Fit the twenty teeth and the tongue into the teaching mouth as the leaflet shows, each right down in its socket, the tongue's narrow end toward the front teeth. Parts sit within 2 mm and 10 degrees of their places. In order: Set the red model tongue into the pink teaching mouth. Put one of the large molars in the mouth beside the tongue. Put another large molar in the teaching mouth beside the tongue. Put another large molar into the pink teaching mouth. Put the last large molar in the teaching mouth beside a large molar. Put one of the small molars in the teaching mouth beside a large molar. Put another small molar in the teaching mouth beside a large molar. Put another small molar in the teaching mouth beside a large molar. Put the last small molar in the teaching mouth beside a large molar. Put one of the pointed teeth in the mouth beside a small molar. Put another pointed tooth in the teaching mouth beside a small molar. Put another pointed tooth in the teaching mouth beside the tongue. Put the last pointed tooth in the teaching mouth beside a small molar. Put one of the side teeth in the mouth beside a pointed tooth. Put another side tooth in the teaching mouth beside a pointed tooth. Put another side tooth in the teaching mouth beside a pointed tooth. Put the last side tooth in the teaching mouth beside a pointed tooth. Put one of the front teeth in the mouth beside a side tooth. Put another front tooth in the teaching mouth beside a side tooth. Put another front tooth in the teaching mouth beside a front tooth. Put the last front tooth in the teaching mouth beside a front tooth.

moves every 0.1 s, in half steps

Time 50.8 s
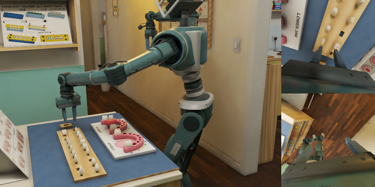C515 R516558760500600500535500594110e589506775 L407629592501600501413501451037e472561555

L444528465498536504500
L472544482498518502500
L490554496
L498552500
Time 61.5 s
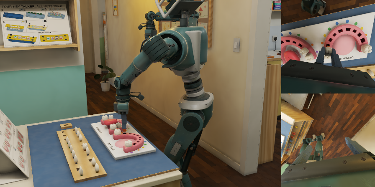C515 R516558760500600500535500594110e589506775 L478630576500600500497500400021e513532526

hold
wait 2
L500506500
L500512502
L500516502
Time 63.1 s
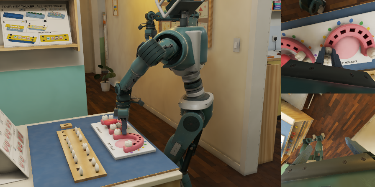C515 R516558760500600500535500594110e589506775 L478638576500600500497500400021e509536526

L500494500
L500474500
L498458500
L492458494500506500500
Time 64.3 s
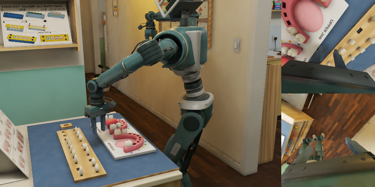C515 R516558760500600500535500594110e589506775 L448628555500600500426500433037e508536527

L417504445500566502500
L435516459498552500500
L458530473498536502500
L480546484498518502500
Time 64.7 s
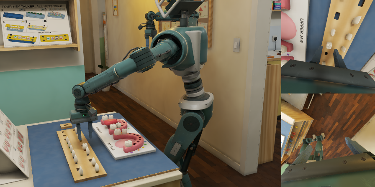C515 R516558760500600500535500594110e589506775 L436633547500600500408500462037e501542529

L494552494
L498548500500502500500
L500536500
L500522500
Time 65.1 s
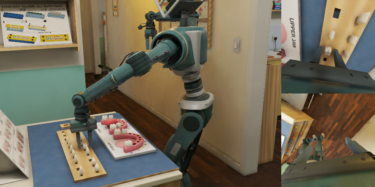C515 R516558760500600500535500594110e589506775 L436642547500600500407500463037e497547531

hold
L500502500
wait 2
L500500500500500500479
hold
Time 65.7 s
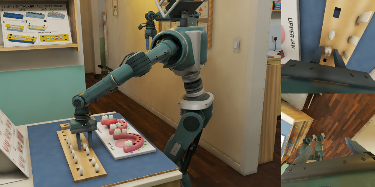C515 R516558760500600500535500594110e589506775 L435643547500600500407500463032e497547531

hold
hold
hold
hold
L500496500500500500494
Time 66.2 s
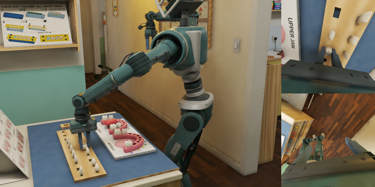C515 R516558760500600500535500594110e589506775 L435643547500600500407500463021e497547531

L500490500
L500468500
L502438500
L510420498500506500500
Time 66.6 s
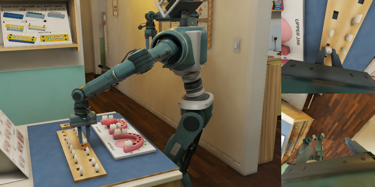C515 R516558760500600500535500594110e589506775 L436633546500600500407500463021e499544530

L526424500500514500500
L552444499500530500500
L582472497500550500500e568454479
L604492497500562500500
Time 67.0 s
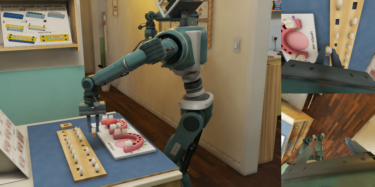C515 R516558760500600500535500594110e589506775 L449623546499600500400499491021e511534526

L614500498500568500500
L618502496500570498500
L618500496500572498500
L612500497500568500500
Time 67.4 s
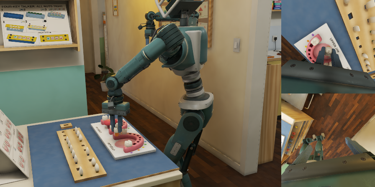C515 R516558760500600500535500594110e589506775 L475623546500600500410500543021e527522526

L606502497500564500500e564452513
L584506497500550498500e546468511
L550516499500532498500
L524526500500516500500
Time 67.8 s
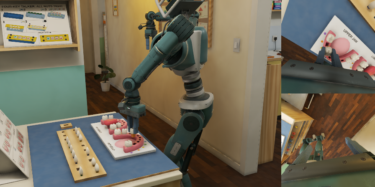C515 R516558760500600500535500594110e589506775 L490625546500600500428500569021e536514528

L508532500500506500500
L502526500
L500514500
L500506498
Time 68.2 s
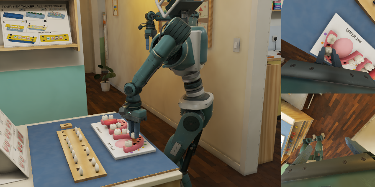C515 R516558760500600500535500594110e589506775 L490630546500600500429500570021e533516527

hold
hold
hold
L498506502
L498512502
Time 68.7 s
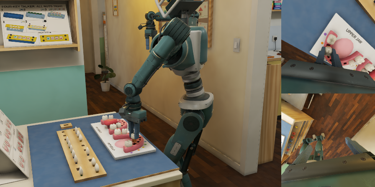C515 R516558760500600500535500594110e589506775 L490631546500600500429500570021e533517527

L500516500
L500516500
L500520500
L500522500
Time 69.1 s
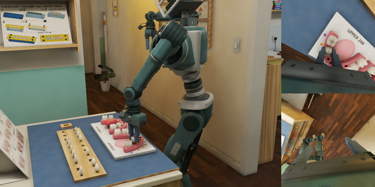C515 R516558760500600500535500594110e589506775 L490635546500600500429500570021e530519526

L500520500
L500514500
L500508500
hold
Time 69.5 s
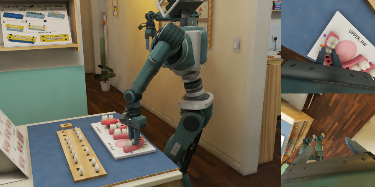C515 R516558760500600500535500594110e589506775 L490637546500600500429500570021e528521526

hold
hold
L500502500500498500514
L500496500500498500512
L500474500
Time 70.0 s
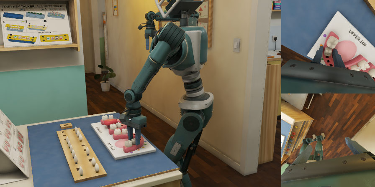C515 R516558760500600500535500594110e589506775 L490637546500600500428500569033e528521526

L500454500e536476506
L494454492500496500500
L484466478500490500500
L465482450500476500500
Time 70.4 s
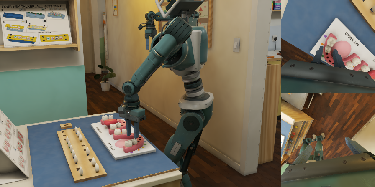C515 R516558760500600500535500594110e589506775 L489628544500600500426500567033e534516527

L445494429502462500500
L433500413502448500500
L429502405500440498500e472536490
L427500401500434498500
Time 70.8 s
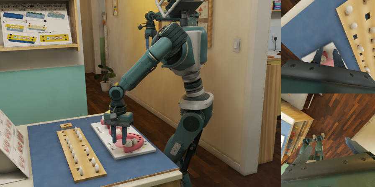C515 R516558760500600500535500594110e589506775 L474628523501600501405500530033e530521526

L425500403500430500500
L427502403498426500500
L433506409498426500500
L447516429498440500500
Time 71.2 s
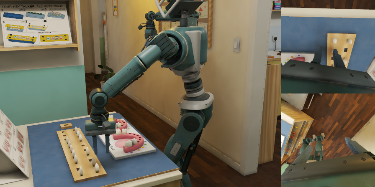C515 R516558760500600500535500594110e589506775 L459628503500600501403500477033e519530525

L465530452498458500500
L484546474498476500500
L494554490
L500548498
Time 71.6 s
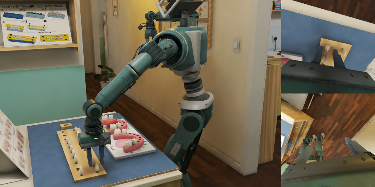C515 R516558760500600500535500594110e589506775 L456637498500600501407500462033e509537526

L502538498
L502522498
L500508500
L500502500
hold
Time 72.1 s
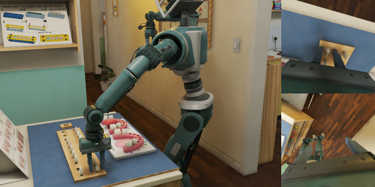C515 R516558760500600500535500594110e589506775 L456642498500600500407500463033e507540527

hold
hold
L500500500500500500478
hold
hold
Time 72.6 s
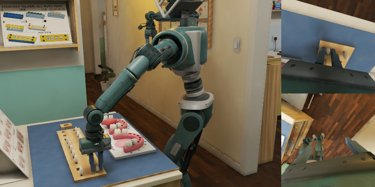C515 R516558760500600500535500594110e589506775 L456642498500600500407500463017e507540527

hold
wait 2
L500496500500500500494
L500488500
L500468500
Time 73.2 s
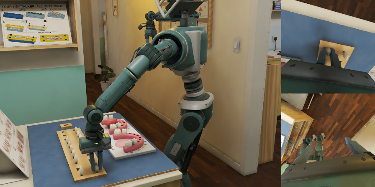C515 R516558760500600500535500594110e589506775 L456641498500600500407500463016e507539527

L500440502
L508424508500504500500
L518424524500512500500e560462489
L537444550500524500500e566460491
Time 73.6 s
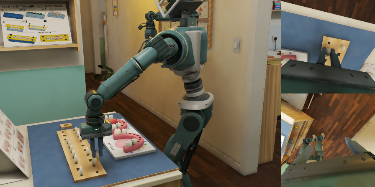C515 R516558760500600500535500594110e589506775 L458627501500600499406500467016e517532525

L559472577500538500500
L575492597500548500500
L583498609502552498500
L585500611502554498500
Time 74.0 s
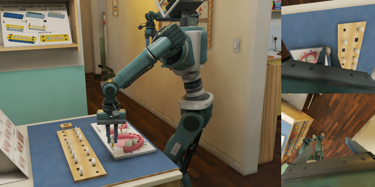C515 R516558760500600500535500594110e589506775 L472623520500600499400500499016e530521526

L586502613502554500500e546462511
L581502609502552500500e536470512
L575502601502550498500e520474512
L561508579500540498500e510484506
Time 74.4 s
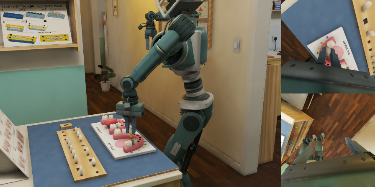C515 R516558760500600500535500594110e589506775 L489623543500600500407500538016e538513528

L539518551500524500500e496500500
L518526526502512500500
L508532508
L502526500
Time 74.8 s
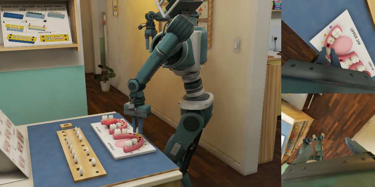C515 R516558760500600500535500594110e589506775 L494628551500600500413500549016e536515528

L500514500
L500506500
hold
hold
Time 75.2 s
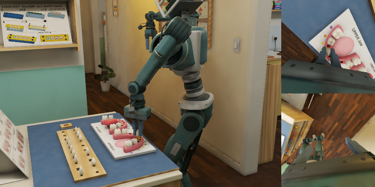C515 R516558760500600500535500594110e589506775 L494630551500600500413500548016e534516527

hold
L498506502500498500500
L496512502
L498516502
L500516502
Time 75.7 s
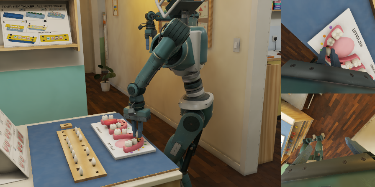C515 R516558760500600500535500594110e589506775 L494632551500600500412500548016e532518527

L500520500
L500522500
L500520500
L500514500
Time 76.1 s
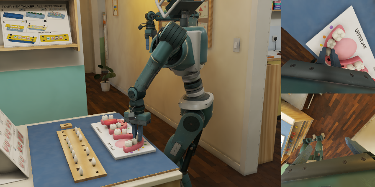C515 R516558760500600500535500594110e589506775 L494637551500600500412500548016e529520526

L500508500
hold
hold
L500500500500500500516
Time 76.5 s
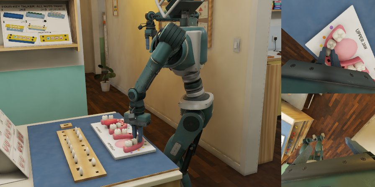C515 R516558760500600500535500594110e589506775 L494637551500600500412500548016e529521526

L500494500
L500476500
L500458498
L492458494500496500500e532476506
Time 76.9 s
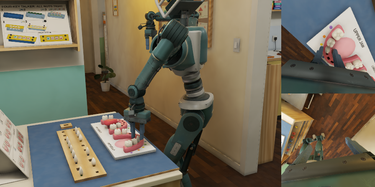C515 R516558760500600500535500594110e589506775 L494633551500600500412500548032e532517527

L480468482500490500500
L455482461500482500500
L433494439500472498500
L417500425500460498500
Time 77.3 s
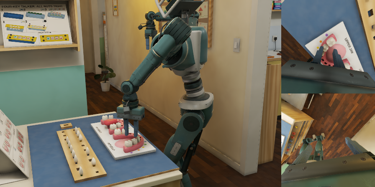C515 R516558760500600500535500594110e589506775 L485628543500600500406500535032e533517527

L411502419500454500500e466536490
L409500417500450502500e466544490
L407500417500446500500
L409502417500442500500
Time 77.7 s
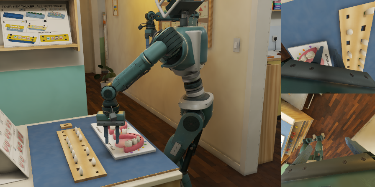C515 R516558760500600500535500594110e589506775 L466628525500600500400500498032e524526525

L417506423500444500500
L435516441498454500500
L455530459498468500500
L478544478498484502500
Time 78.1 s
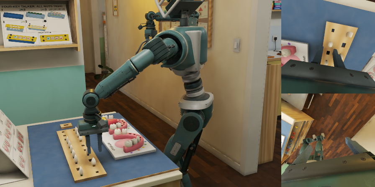C515 R516558760500600500535500594110e589506775 L452630513500600501406501467032e512535526

L494552492498494502500
L502548498
L500538498
L500522500
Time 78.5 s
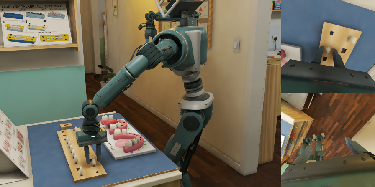C515 R516558760500600500535500594110e589506775 L451641511500600500407500462032e507539527

L502510500
hold
L500500500
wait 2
L500500500500500500479
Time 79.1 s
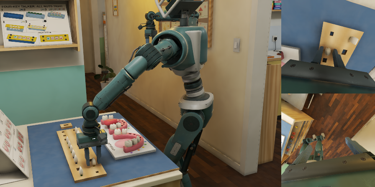C515 R516558760500600500535500594110e589506775 L451643511500600500407500462032e506540527

hold
hold
hold
hold
hold
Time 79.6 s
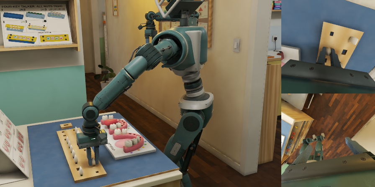C515 R516558760500600500535500594110e589506775 L451643510500600500407500462016e506540527

L500496500500500500494
L500488500
L500468500
L500440500
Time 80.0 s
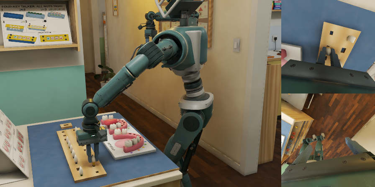C515 R516558760500600500535500594110e589506775 L451638511500600500407500462016e508538527

L504422508500498500500
L514424524500492498500
L527444550500480498500e548466493
L543472577502468498500e546470495
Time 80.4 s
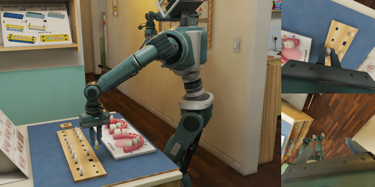C515 R516558760500600500535500594110e589506775 L455624518500600499412500453016e517530525

L553492597502460500500e542472497
L559500607500458500500
L559500611502456498500
L561500611502454498500
